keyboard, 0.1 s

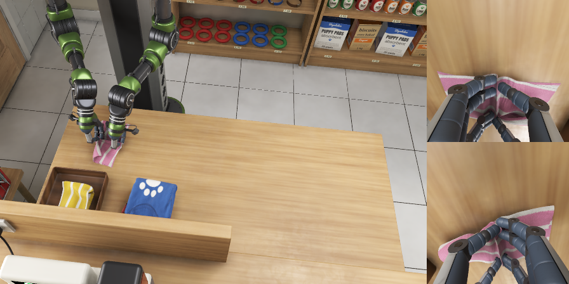R -428 1338 906, 12 99 1, 24 -4 97, 0, tips 0 -5 141, 12 6 144, -12 7 144. L -340 1337 885, -11 99 6, -23 4 -97, 1, tips 0 8 143, 12 -10 145, -12 -9 144. Base. Camera 1356, 3 83 56, 100 -4 0

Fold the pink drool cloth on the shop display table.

R> r3 L> r3 x1
